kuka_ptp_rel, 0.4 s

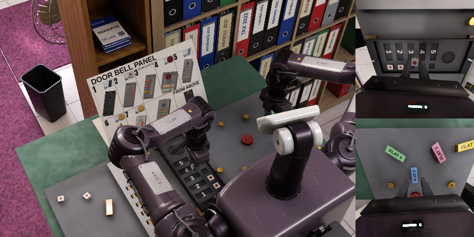R joints 104 65 -121 94 -71 4 25, 471 -395 81, 0 0 -100, -100 -5 0, 33. L joints 96 3 -110 85 -71 8 75, 450 -43 82, 0 0 -100, 99 -12 0, 19. Torso joints 810. Base. Camera -305 503 1441, 54 -34 -77, -54 -84 0

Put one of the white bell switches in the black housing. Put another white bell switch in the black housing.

R: PTP_REL {A1 -0.26, A2 -0.14, A3 -0.07, A4 -0.09, A5 0.29, A6 -0.09, A7 0.06}
L: PTP_REL {A1 -0.50, A2 -6.98, A3 -2.53, A4 -4.21, A5 2.44, A6 1.29, A7 7.56}
L: GRIP(0.0)
SET_torso({t1 2.1})
